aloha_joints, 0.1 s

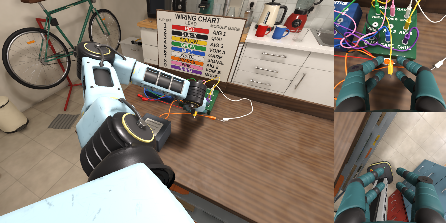R joints 115 72 -100 119 -76 99 -29, 396 -285 195, 0 0 -100, -23 -97 0, 25, tips 19 -20 131, 19 20 131, -19 20 131, -19 -20 131. L joints 44 100 -65 124 -136 64 1, 421 506 57, 42 45 -79, 73 -68 0, 25, tips 18 20 131, 19 -20 131, -19 -21 131, -19 21 131. Torso joints 680. Base. Head 66 44. Camera 85 76 534, 29 66 -69, 92 -40 0
[0.768, 1.750, -1.133, 2.171, -2.381, 1.115, 0.021, 0.22, 0.018, 0.020, 0.131, 0.019, -0.020, 0.131, -0.019, -0.021, 0.131, -0.019, 0.021, 0.131, 2.016, 1.257, -1.737, 2.081, -1.326, 1.727, -0.509, 0.22, 0.019, -0.020, 0.131, 0.019, 0.020, 0.131, -0.019, 0.020, 0.131, -0.019, -0.020, 0.131, 0.680, 0.000, 0.000, 0.000, 1.156, 0.760]

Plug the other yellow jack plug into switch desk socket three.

[0.749, 1.710, -1.150, 2.116, -2.428, 1.090, 0.042, 0.22, 0.019, 0.021, 0.131, 0.019, -0.021, 0.131, -0.019, -0.021, 0.131, -0.019, 0.021, 0.131, 2.016, 1.258, -1.737, 2.082, -1.326, 1.727, -0.509, 0.22, 0.019, -0.021, 0.131, 0.019, 0.021, 0.130, -0.019, 0.021, 0.131, -0.019, -0.021, 0.131, 0.680, 0.000, 0.000, 0.000, 1.154, 0.760]
